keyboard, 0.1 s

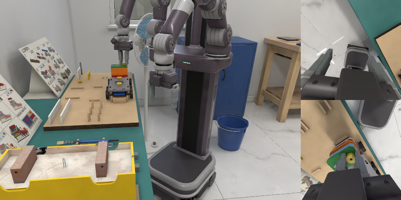R -148 323 1289, 0 100 0, 96 0 -28, 24. L 49 359 809, 0 100 0, -78 0 62, 94. Base. Camera 483, 0 40 92, 100 -1 0

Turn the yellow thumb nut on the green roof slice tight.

R> e10 x8
